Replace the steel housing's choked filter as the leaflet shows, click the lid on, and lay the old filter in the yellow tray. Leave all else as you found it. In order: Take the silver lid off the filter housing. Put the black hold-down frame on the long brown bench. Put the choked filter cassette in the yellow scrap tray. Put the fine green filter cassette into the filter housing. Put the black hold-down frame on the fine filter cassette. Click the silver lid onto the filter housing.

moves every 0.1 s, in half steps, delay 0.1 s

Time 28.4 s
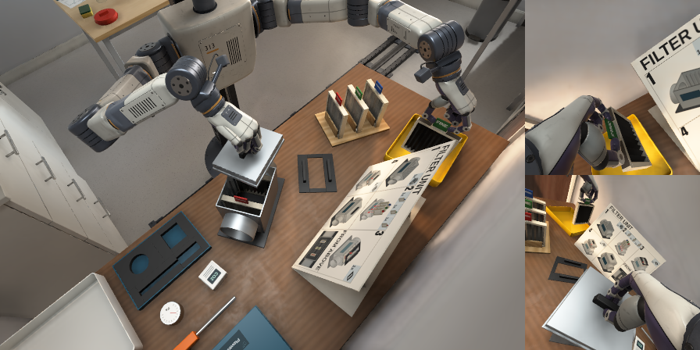C560 R474644354500600500589500454010t515533624i524558625m506558625r490543556l478542551e377630364 L603658371494599492427501568020t516478606i517429608m506455563r490457556l478458551e563626470

L497546495497498503500
L497566495497494503500
L499564498
L501556502500496500500
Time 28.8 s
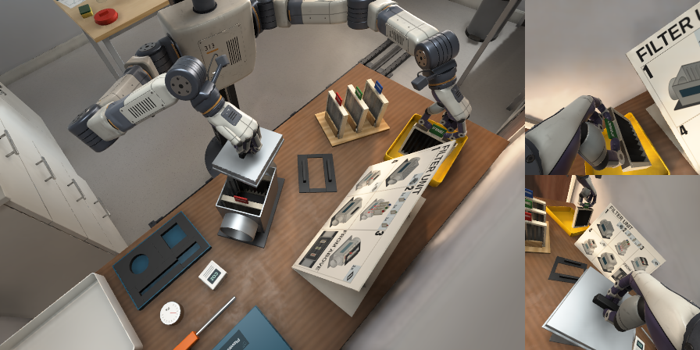C560 R474644354500600500589500454010t515533624i524558625m506558625r490543556l478542551e377630364 L603665370492599490426501567020t516478606i517429608m506455563r490457556l478458551e564630470

L508540508503500497500
L522524525511500490500
L538516543519502484500
L551526559523502483500e508498523
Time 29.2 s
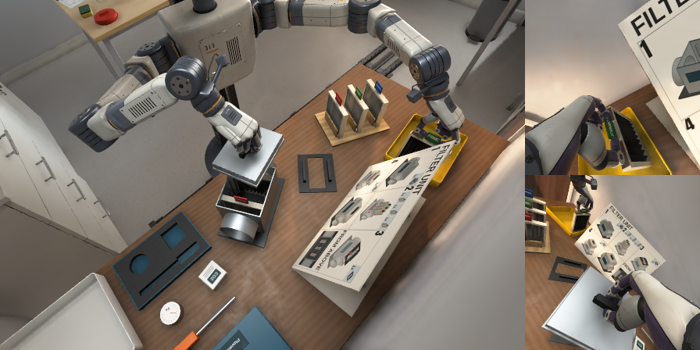C560 R474644354500600500589500454010t515533624i524558625m506558625r490543556l478542551e377630364 L605673372495600492425501566020t516478606i517429608m506455563r490457556l478458551e565633472

L557540565521502485500e512504532
L557554565516502488500e516512533
L553564559514500487500e515522531
L547572550513500489500e511526521
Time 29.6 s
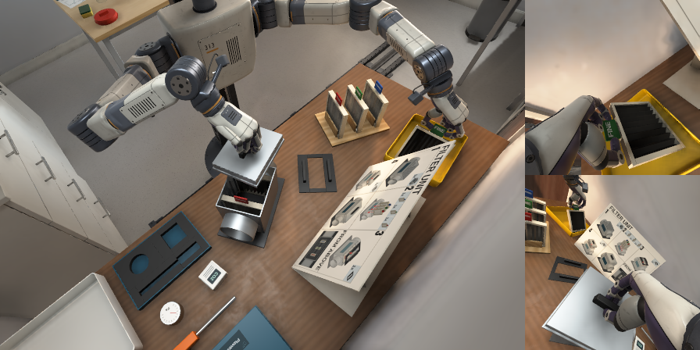C560 R474644354500600500589500454010t515533624i524558625m506558625r490543556l478542551e377630364 L615679384505600505426500567020t516478606i517430608m506455563r490457556l478458551e567634477

L538580543514500487500e509530515
L529580532511500489500e505524505
L521576524511500490500e501528504
Rt502511497 L513560514508500492500e499522496
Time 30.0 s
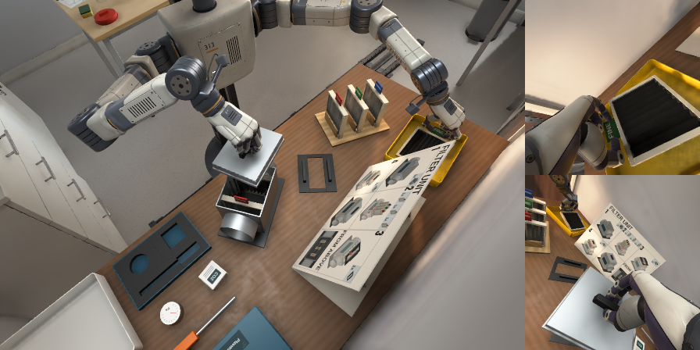C560 R474644354500600500589500454010t515533624i524558625m506558625r490543556l478542551e377630364 L623694393512598513426500567020t516478606i517430608m506455563r490457556l478458551e569639480

L506548508t500497499i500505499
L503530505503500497500t500499500i500502500
L501512502t500501500i500499500
Lt500504500i500497499
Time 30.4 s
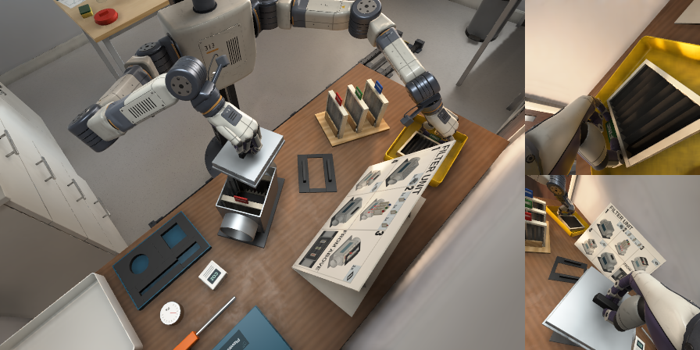C560 R474644354500600500589500454010t516533624i524558625m506558625r490543556l478542551e377630364 L625703395516597517426500567020t516477606i517429608m506455563r490457556l478458551e569643479

Lt498506501i500496499
Lt499508502i499493500m500501505r500500503l500502504
Lt500504501i499492500m500501506r500501504l500501503
Lt500501500i499493500m500500506r500502507l501502506
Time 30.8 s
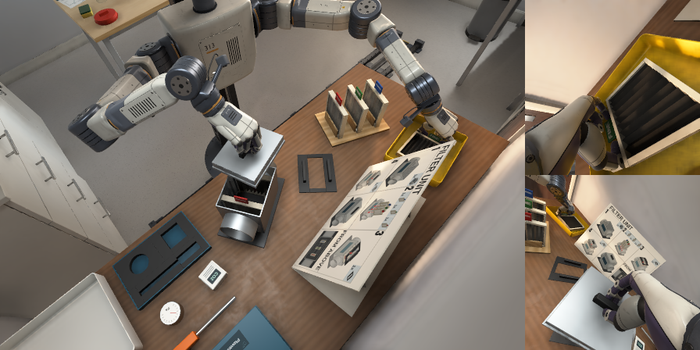C560 R474644354500600500589500454010t516533624i524558625m506558625r490543556l478542551e377630364 L625704395516597518426500567028t515483607i517425607m506455564r490457557l478459552e569643479

L500490500i500498500m500500506r500501504l501501504
L500466500t500500499i500501500m500500505r500499503l500500503
L498434501t501500500i500502501m500501504r500500502l500500502
L491406504500504500500i500502500m500500502r500500502
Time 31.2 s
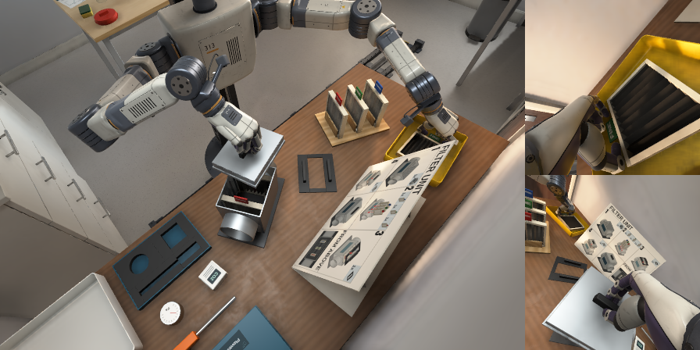C560 R474644354500600500589500454010t516533624i524558625m506558625r490543556l478542551e377630364 L625702395516597518426500567031t515484607i516420607m506456572r490459563l478461557e569642479

L478396513497508503500e507456535
L463396523497514505500r500501501l501500501e509452554
L449404536496520509500r500501501
L437410541495524511500
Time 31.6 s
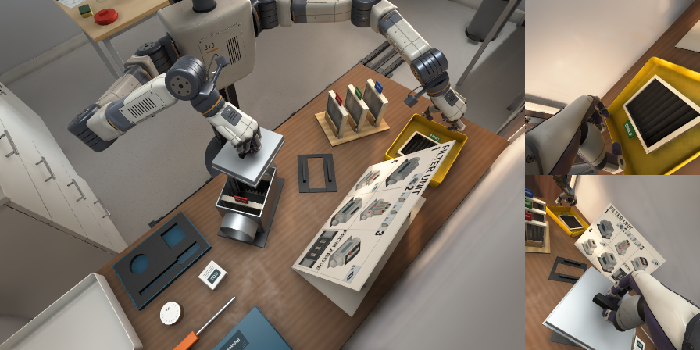C560 R474644354500600500589500454010t516533624i524558625m506558625r490543556l478542551e377630364 L622684397516598516429500570031t516485607i516421607m506456574r490459565l478461559e570634486

L433416542493526511500r500500501
L429420541493526511500
L425426542493526511500
L416436542495526511500
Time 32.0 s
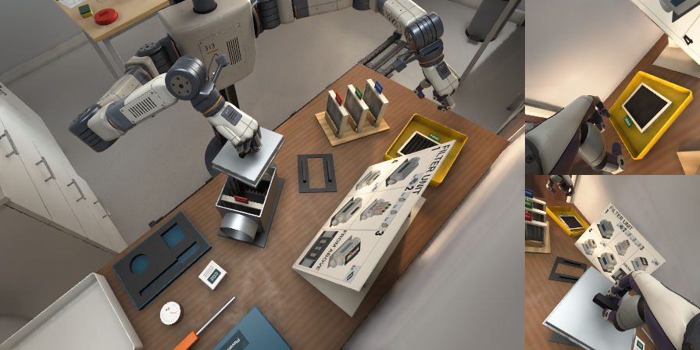C560 R474644354500600500589500454010t516533624i524558625m506558625r490543556l478542551e377630364 L609667405512599509441499581031t516485607i516421607m506456574r490460566l479461559e572630500

L407450540495524511500e499494560
L398464535495522511500e497492551
L392480532496518509500
Rt500511496 L389492529498516508500
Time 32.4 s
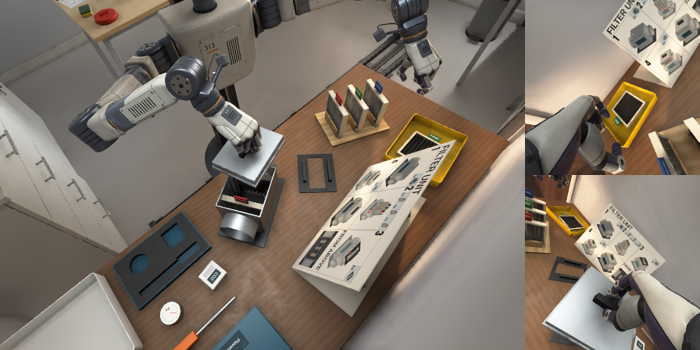C560 R474644354500600500589500454010t516533624i524558625m506558625r490543556l478542551e377630364 L592657412507600504455500589031t516485607i516421607m506456574r490460566l479461559e572628512

L388500526498516508500
L388502526498516508500
L401502523496512507500
L420502520498510506500
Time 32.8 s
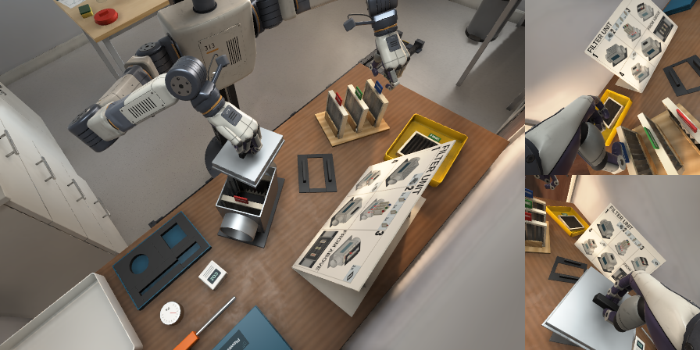C560 R474644354500600500589500454010t516533624i524558625m506558625r490543556l478542551e377630364 L573656416504600502464500593031t516485607i516421607m506456574r490460566l479461559e571630519

L449502511499506504500
L476502504
hold
hold
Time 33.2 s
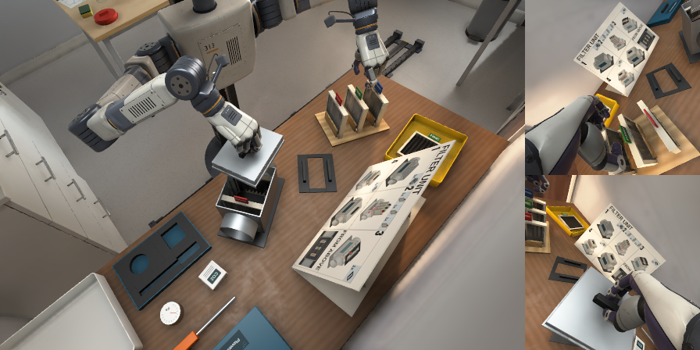C560 R474644354500600500589500454010t516533624i524558625m506558625r490543556l478542551e377630364 L559656420501600500469500595031t516485607i516421607m506456574r490460566l479461559e571630521

hold
hold
L500522500
L502542501500502500500
L502556501
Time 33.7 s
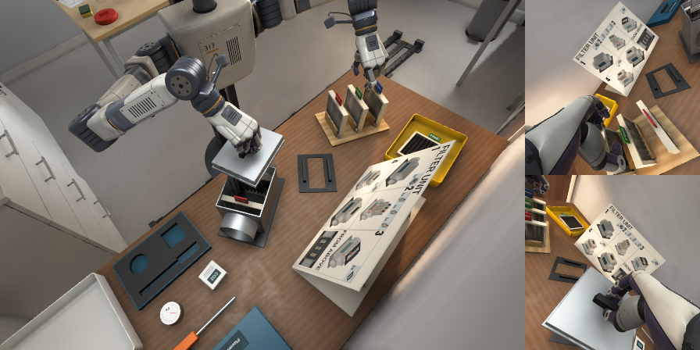C560 R474644354500600500589500454010t516533624i524558625m506558625r490543556l478542551e377630364 L559658420501600500469500595031t516485607i516421607m506456574r490460566l479461559e571631521

L502552501e499510510
L500548500
L500540500t500496499i500505500
L500528500i501505500
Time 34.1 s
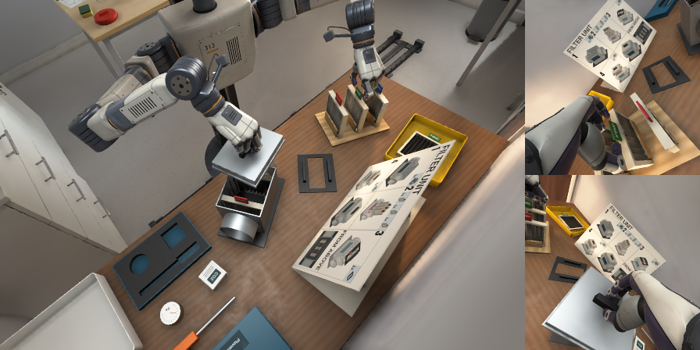C560 R474644354500600500589500454010t516533624i524558625m506558625r490543556l478542551e377630364 L560668420501600500470500595030t516485607i516422607m506456574r490460566l479461559e571633523

Li501505500
Lt501496500i501505500
L500500500t501496500i501505500
Li500505500
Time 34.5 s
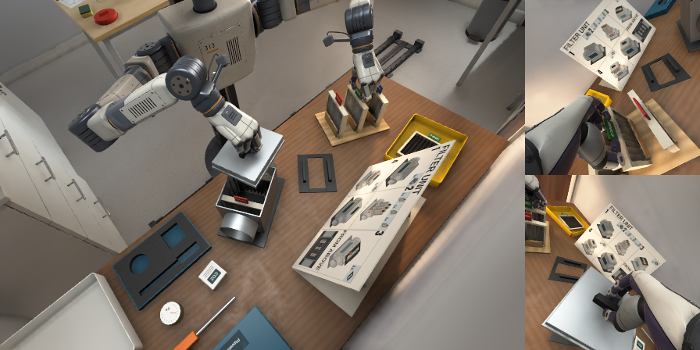C560 R474644354500600500589500454010t516533624i524558625m506558625r490543556l478542551e377630364 L560671419501600500470500595022t516480606i517428608m506456574r490460566l479461559e571634523

Lt500501500i500501500
Lt499499499i500503498m500500499r500500499l500500499
Lt500496499i501505498m500500497r500500497l500500497
hold
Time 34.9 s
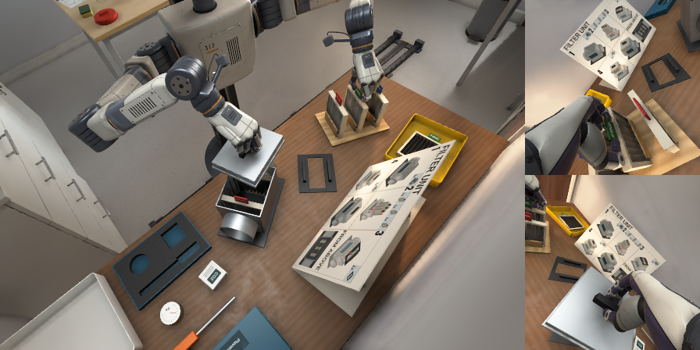C560 R474644354500600500589500454010t516533624i524558625m506558625r490543556l478542551e377630364 L560671419501600500470500595021t516480606i517430607m506456574r490460566l479461559e571634523

Lt501494499i501506499m500500497r500500497
Lm500500497r500500497l501499498
L499486502m500500497l501499498
L499466502m500500497r500500497l501499498
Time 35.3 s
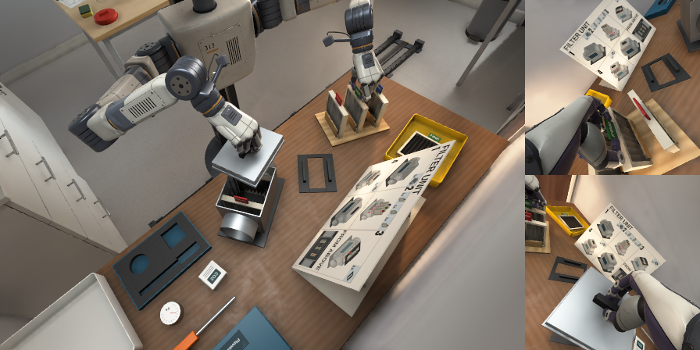C560 R474644354500600500589500454010t516533624i524558625m506558625r490543556l478542551e377630364 L560671419501600500470500595020t517478607i517430608m506456569r490460562l479460556e571634523

L500438500t500495498m500500497l500500498
L500416500m500500497r500499497l500500498
L500400500
L500396500m500500497r500499498l500499498e497460481
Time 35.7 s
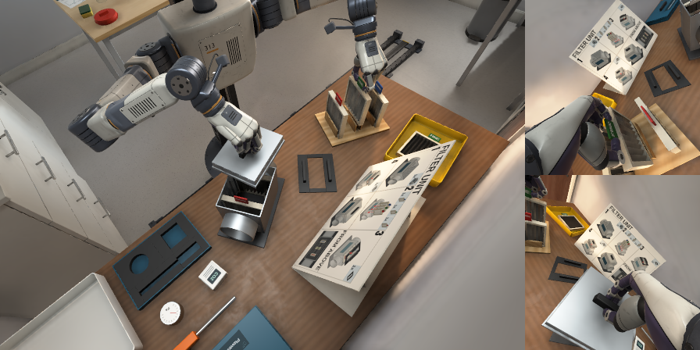C560 R474644354500600500589500454010t516533624i524558625m506558625r490543556l478542551e377630364 L560659420501600500470500595020t517478607i517430608m506456566r490459559l479460553e571632522

L498396499
L498396499m500499498r500499498
L498406501
L500426500
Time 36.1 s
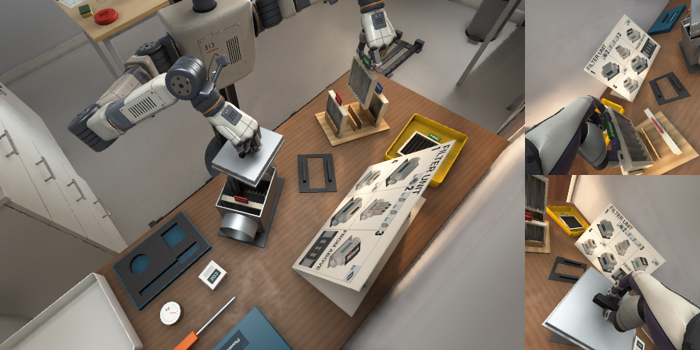C560 R474644354500600500589500454010t516533624i524558625m506558625r490543556l478542551e377630364 L560639419501600500470500595020t517478607i517430608m506456563r490458557l478459551e570624518

L500452500
hold
hold
hold
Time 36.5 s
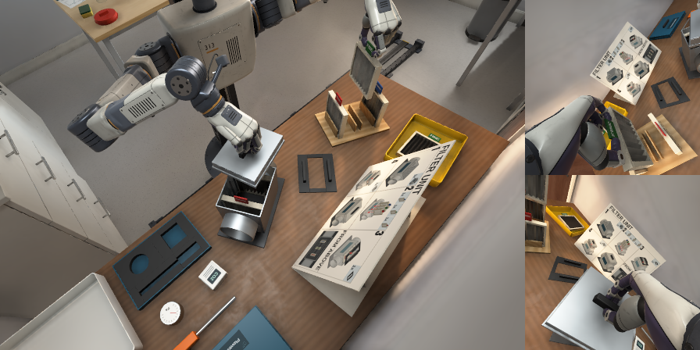C560 R474644354500600500589500454010t516533624i524558625m506558625r490543556l478542551e377630364 L560631419501600500470500595020t517478607i517430608m506455563r490458556l478459551e570620514

B500499501
B501494504
B503484510
L498498499 B505472518
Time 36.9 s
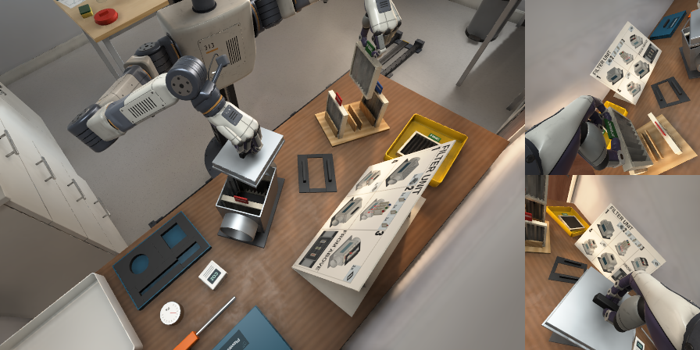C560 R474644354500600500589500455010t516533624i524558625m506558625r490543556l478542551e377630363 L559631420501600500469500595020t517478607i517430608m506455563r490458556l478459551e569620514

B507461526
B508451533
B508443538
B508436542
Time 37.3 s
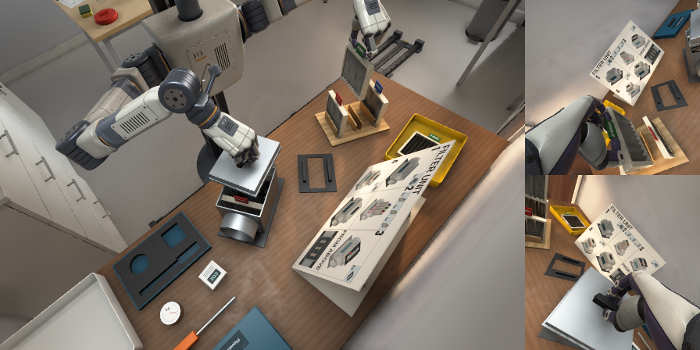C560 R472644346500600500592500462010t516533624i524558625m506558625r490543556l478542551e375630350 L552631418501600500462500592020t517478607i517430608m506455563r490458556l478459551e556620514

B506432545
B504430546
B502432545
B499435543
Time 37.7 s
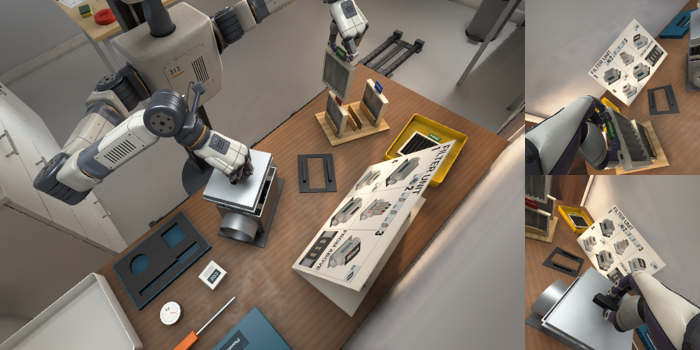C560 R468644334500600500597500474010t516533624i524558625m506558625r490543556l478542551e372630326 L537630416501600500450500587020t517478607i517430608m506455563r490458556l478459551e531620512

B497439541
B496447536
B495455531
B496465523
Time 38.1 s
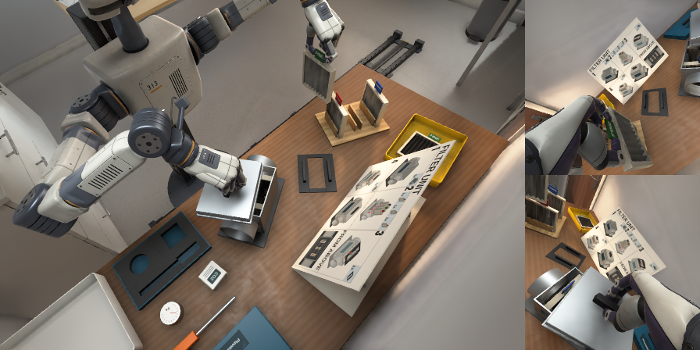C560 R464644327500600500599500485010t516533624i524558625m506558625r490543556l478542551e369630307 L523630416501600500441500581020t517478607i517430608m506455563r490458556l478459551e505620510

B497476516
L504502501499500502500t499496498i501507497r499499499 B498489508
hold
hold
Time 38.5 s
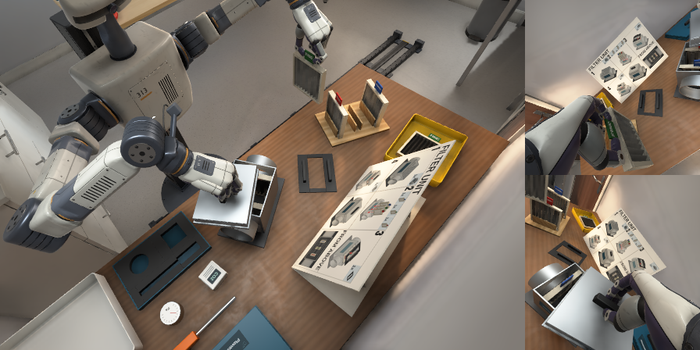C560 R462644324500600500599500489010t516533624i524558625m506558625r490543556l478542551e368630299 L518630416501600500438500578020t517478607i517430608m506455563r490458556l478459551e494620508

hold
hold
hold
hold
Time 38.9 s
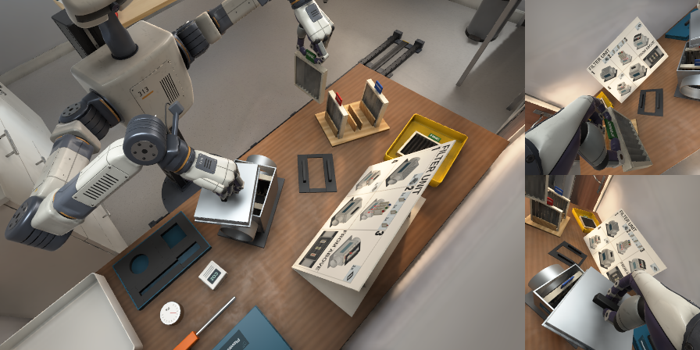C560 R462644325500600500599500489010t516533624i524558625m506558625r490543556l478542551e368630299 L519631416500600500438500578020t517478607i517430608m506455563r490457556l478459551e494620508

L501500502
hold
hold
hold
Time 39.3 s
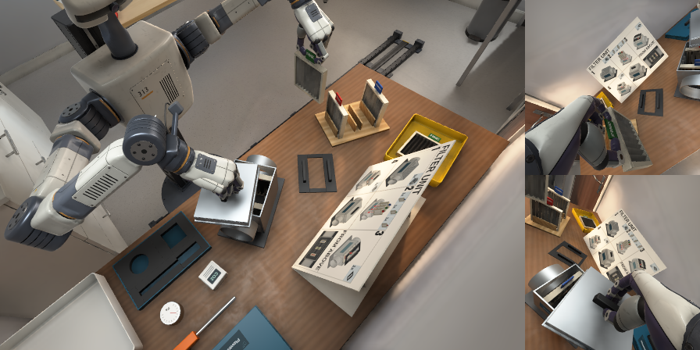C560 R462644325500600500599500489010t516533624i524558625m506558625r490543556l478542551e368630299 L519631416500600500438500578020t517478607i517430608m506455563r490457556l478459551e494620508

L485498477500496500500
L469498454499490498500
L450498425499484498500
L440498408499478496500
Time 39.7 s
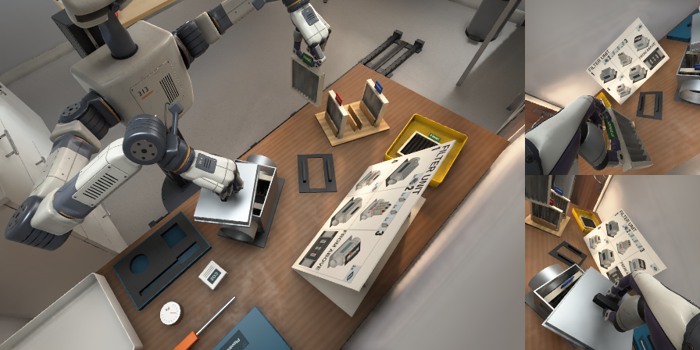C560 R463644325500600500599500489010t516533624i524558625m506558625r490543556l478542551e368630299 L515631411501600500435501576020t516478607i517430608m506455563r490457556l478459551e495619506

L434498398499476498500e510446407
L432498395499476496500e504442400
L432498395499478498500e496442391
L432496395497478495500e489446385
